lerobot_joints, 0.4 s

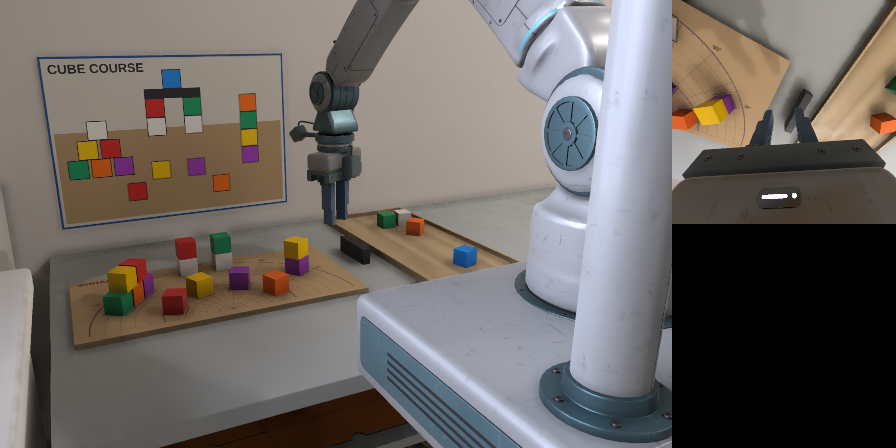R joints 6 48 12 90 -13 44 -19, 630 21 84, 0 0 -100, 52 -85 0, 31. Torso joints 537. Base. Camera -318 469 382, 87 -41 -29, -43 -90 -1
{"j1.pos": 5.9, "j2.pos": 47.7, "j3.pos": 12.0, "j4.pos": 90.0, "j5.pos": -13.2, "j6.pos": 43.6, "j7.pos": -19.5, "grip.pos": 28, "t1.pos": 536.5, "forward.pos": 0.0, "left.pos": 0.0, "turn_left.pos": 0.0}

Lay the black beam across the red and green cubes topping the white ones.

{"j1.pos": 7.2, "j2.pos": 49.8, "j3.pos": 11.9, "j4.pos": 86.2, "j5.pos": -8.3, "j6.pos": 49.4, "j7.pos": -14.9, "grip.pos": 89, "t1.pos": 536.5, "forward.pos": 0.0, "left.pos": 0.0, "turn_left.pos": 0.0}
